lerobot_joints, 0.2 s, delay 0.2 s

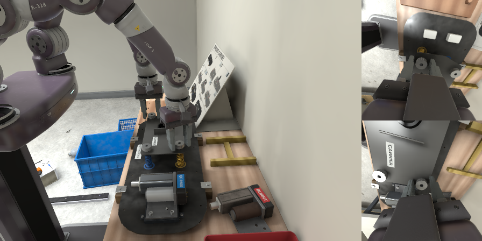R joints -14 40 27 76 0 37 -100, 502 -82 81, 0 -1 -100, 92 40 -1, 41. L joints -12 23 38 98 1 21 100, 400 117 81, 0 0 -100, 100 -3 0, 41. Torso joints 759. Base. Camera 512 -696 497, -1 88 -48, 100 -2 -5
{"right_j1.pos": -13.7, "right_j2.pos": 40.3, "right_j3.pos": 27.1, "right_j4.pos": 75.5, "right_j5.pos": -0.4, "right_j6.pos": 37.2, "right_j7.pos": -99.6, "right_grip.pos": 43, "left_j1.pos": -11.9, "left_j2.pos": 22.6, "left_j3.pos": 37.8, "left_j4.pos": 98.3, "left_j5.pos": 0.8, "left_j6.pos": 21.4, "left_j7.pos": 99.7, "left_grip.pos": 43, "t1.pos": 759.1, "forward.pos": 0.0, "left.pos": 0.0, "turn_left.pos": 0.0}

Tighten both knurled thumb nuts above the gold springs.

{"right_j1.pos": -13.9, "right_j2.pos": 40.2, "right_j3.pos": 27.2, "right_j4.pos": 75.7, "right_j5.pos": -0.6, "right_j6.pos": 37.0, "right_j7.pos": -150.5, "right_grip.pos": 43, "left_j1.pos": -12.1, "left_j2.pos": 22.4, "left_j3.pos": 37.8, "left_j4.pos": 98.8, "left_j5.pos": 0.2, "left_j6.pos": 20.6, "left_j7.pos": 151.8, "left_grip.pos": 43, "t1.pos": 759.1, "forward.pos": 0.1, "left.pos": 0.0, "turn_left.pos": 0.0}
